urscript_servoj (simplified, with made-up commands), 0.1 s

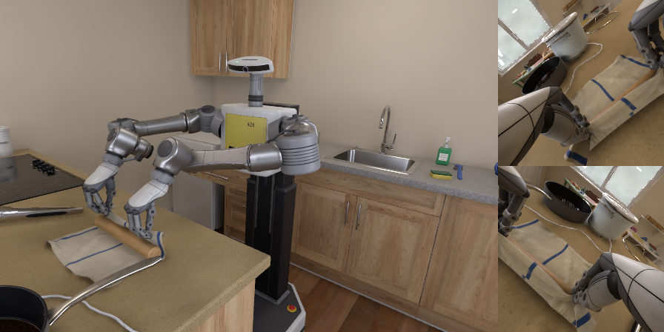R joints 68 51 -66 113 52 -80 73, 673 -128 982, -9 0 -100, 99 8 -9, 0, tips 18 45 134, 26 55 136, 6 54 135, -12 51 132. L joints 82 49 -83 112 55 -71 82, 672 79 981, -8 1 -100, -99 10 8, 0, tips 17 -41 136, 26 -55 136, 6 -55 137, -11 -52 132. Torso joints 713. Base. Camera 1099 744 1400, -77 -57 -28, -60 80 4
right: servoj([1.1940, 0.8824, -1.1479, 1.9712, 0.9005, -1.4019, 1.2667])
right: rq_move(255)
right: set_thumb([0.018, 0.045, 0.134])
right: set_index([0.026, 0.055, 0.136])
right: set_middle([0.006, 0.054, 0.135])
right: set_ring([-0.012, 0.051, 0.132])
left: servoj([1.4336, 0.8521, -1.4456, 1.9508, 0.9613, -1.2462, 1.4386])
left: rq_move(255)
left: set_thumb([0.017, -0.041, 0.136])
left: set_index([0.026, -0.055, 0.136])
left: set_middle([0.006, -0.055, 0.137])
left: set_ring([-0.011, -0.052, 0.132])
set_torso([0.713])
set_base([0.000, 0.000, 0.0000])

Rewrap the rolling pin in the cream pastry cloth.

right: servoj([1.2073, 0.8652, -1.1490, 1.9244, 0.9198, -1.3978, 1.2377])
right: set_thumb([0.021, 0.073, 0.121])
right: set_index([0.020, 0.037, 0.128])
right: set_middle([0.005, 0.047, 0.131])
left: servoj([1.4388, 0.8397, -1.4426, 1.9094, 0.9869, -1.2367, 1.4063])
left: set_thumb([0.019, -0.060, 0.129])
left: set_index([0.023, -0.044, 0.132])
left: set_middle([0.006, -0.049, 0.134])
left: set_ring([-0.011, -0.052, 0.131])
set_base([0.000, 0.000, -0.0003])
